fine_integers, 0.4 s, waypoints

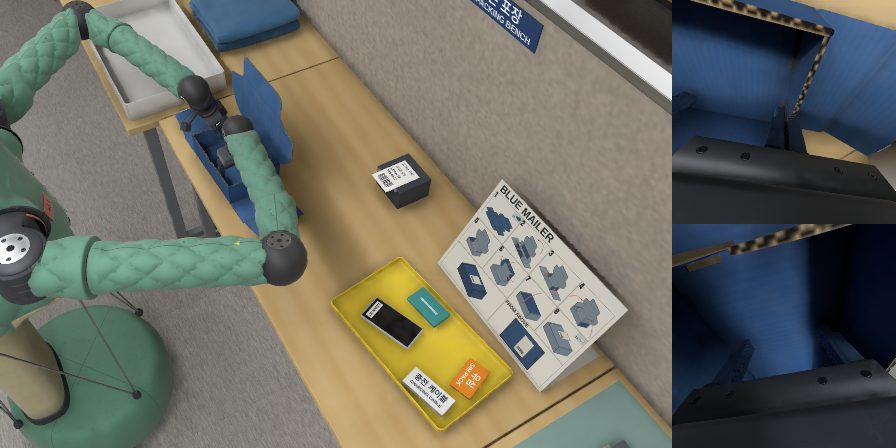R 663 56 17, -1 26 -97, -100 -5 0, 90. L 683 198 35, 31 1 -95, -4 100 0, 3. Base. Camera 285 -1200 1421, 30 53 -79, 87 -49 1
66318,5553,1674,-21397,20301,2808,9036,68260,19812,3458,-613,28226,72,261,0,0,0

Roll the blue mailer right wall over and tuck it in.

66570,4885,5183,-21281,20464,2733,9039,67818,19783,1928,-557,27249,116,0,4,2,-2
